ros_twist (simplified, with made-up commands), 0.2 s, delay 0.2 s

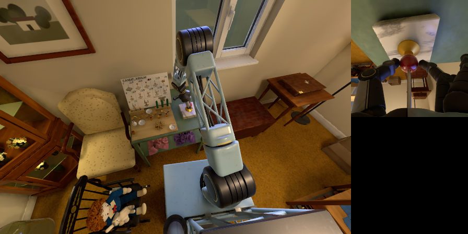R 743 -26 885, 2 -38 -93, 100 -2 4, 49, tips 0 -37 176, 30 123 158, 0 35 178, -30 121 160. Base. Head -7 54. Camera 12 194 1741, 58 -7 -81, -13 -99 0

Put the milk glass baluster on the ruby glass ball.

twist: {linear: {x: -0.010, y: 0.116, z: 0.104}, angular: {x: 0.02, y: -0.01, z: 0.05}}
gripper: {position: 0.044}
thumb: {thumb_x: 0.000, thumb_y: 0.019, thumb_z: 0.000}
index: {index_x: 0.000, index_y: 0.000, index_z: 0.000}
middle: {middle_x: 0.000, middle_y: -0.018, middle_z: 0.000}
ring: {ring_x: 0.000, ring_y: 0.000, ring_z: 0.000}
cmd_vel: {linear: {x: 0.000, y: 0.000}, angular: {z: 0.00}}
head: {pan: 0.00, tilt: 0.00}
